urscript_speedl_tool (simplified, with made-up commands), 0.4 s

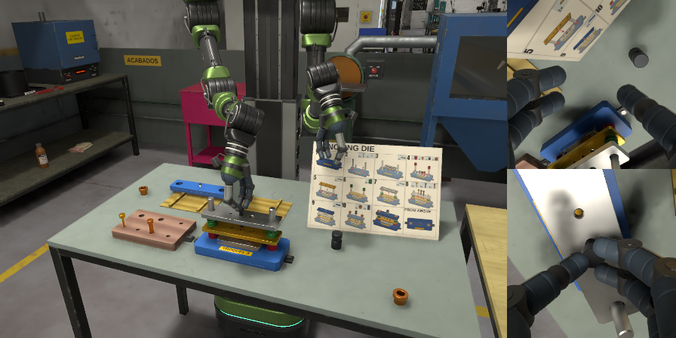R -49 503 910, 7 99 9, 58 -12 80, 4, tips 0 -11 144, 12 10 146, -12 9 146. L 217 417 1027, 0 100 0, 37 0 -93, 41, tips 0 29 145, 12 -28 146, -12 -29 147. Base. Camera 1540, -1 40 92, 100 2 0

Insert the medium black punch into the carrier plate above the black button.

right: speedl(in_tool([0.001, 0.000, 0.004, 0.00, 0.00, 0.00]), a=5)
right: rq_move(255)
right: set_thumb([0.000, 0.000, 0.000])
right: set_index([0.000, 0.000, 0.000])
right: set_middle([0.000, 0.000, 0.000])
left: speedl(in_tool([0.000, 0.000, 0.000, 0.00, 0.00, 0.00]), a=5)
left: rq_move(173)
left: set_thumb([0.000, 0.000, 0.000])
left: set_index([0.000, 0.000, 0.000])
left: set_middle([0.000, 0.000, 0.000])
set_base([0.000, 0.000, 0.000])
